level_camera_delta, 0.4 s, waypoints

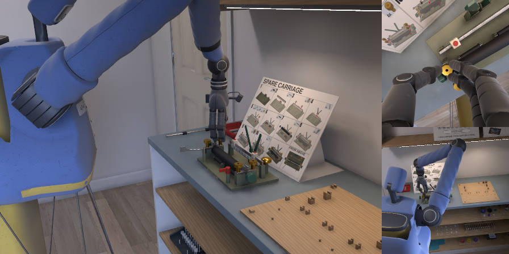R 85 502 1481, 0 100 1, -30 1 -95, 12, tips 0 -18 176, 15 17 178, -15 17 178. Base. Camera 597, -1 30 95, 100 5 0

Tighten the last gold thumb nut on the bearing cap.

R501500499499594501488t500509496i500492497m500493497 B500500500
